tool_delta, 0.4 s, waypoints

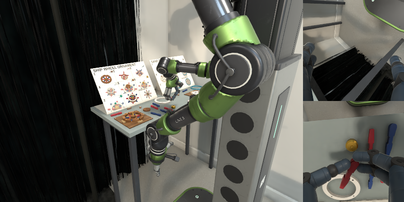R 117 369 997, 0 100 1, -74 0 -67, 6, tips 0 -13 129, 12 7 130, -12 12 131. L 37 517 631, 22 72 66, -41 68 -61, 126, tips 0 75 145, 12 -74 147, -12 -74 147. Base. Camera 1225, -1 35 94, 100 4 0

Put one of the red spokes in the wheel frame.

R516676495499499463497t500502499i500500500m500497499 L500500500 B500500500
